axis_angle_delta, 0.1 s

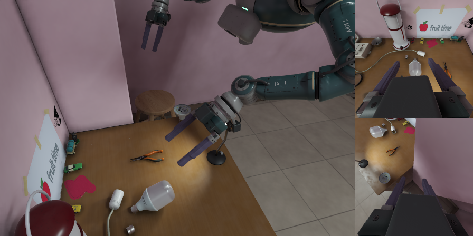R 419 -197 289, 39 41 -82, 69 -72 -3, 46. L 436 323 229, 79 9 -61, 13 -99 2, 80. Camera 537 726 678, -19 -74 -64, -97 25 0

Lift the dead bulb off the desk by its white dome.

right position: 0.0 0.0 -2.2; rotation: 0.02 -0.81 -0.59 0.1
left position: 0.0 0.0 -2.1; rotation: 0.29 -0.95 -0.08 0.1
